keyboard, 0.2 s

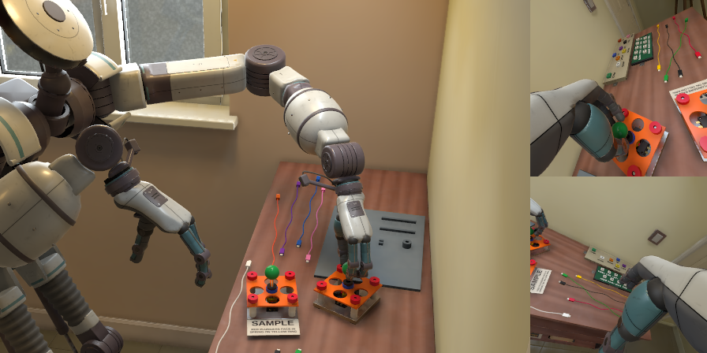R -170 741 1108, 0 100 0, 92 0 -40, 119, tips 21 -14 152, 30 130 154, 6 130 155. L 209 948 1417, 0 100 -1, -33 1 95, 33, tips 22 -32 153, 34 -86 154, 9 -85 154. Base. Camera 1059, 0 45 89, 100 -1 0

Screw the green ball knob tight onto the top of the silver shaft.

L> a1 f1 q12 z11 thumb 0 2 0 middle 0 -1 0
